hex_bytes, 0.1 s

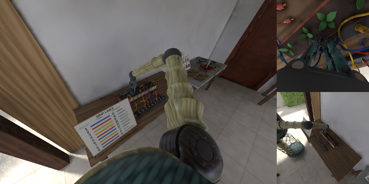R -67 752 832, -4 99 -13, 97 0 -25, 24. Base. Head -45 42. Camera 857, 0 67 75, 100 0 0

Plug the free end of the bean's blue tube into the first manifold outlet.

8077FF7DA800800800C93800800800800800
